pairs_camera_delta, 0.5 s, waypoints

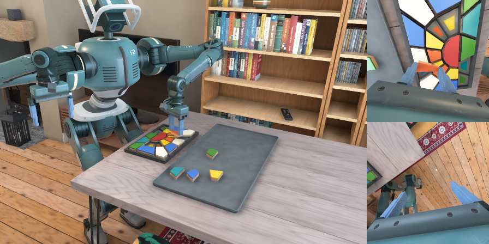R -447 -14 1062, -2 92 39, -74 25 -63, 110. L -32 35 1338, -2 92 40, -65 -31 70, 51. Base. Camera 621, 2 -92 -39

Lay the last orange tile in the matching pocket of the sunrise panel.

R: position x=+0 y=+0 z=+0 rotation rx=+0.0 ry=+0.0 rz=+0.0 | L: position x=-72 y=+26 z=-41 rotation rx=-1.2 ry=+31.3 rz=+13.6 grip=-10 | base forward=+0 left=+0 turn_left=+0.0
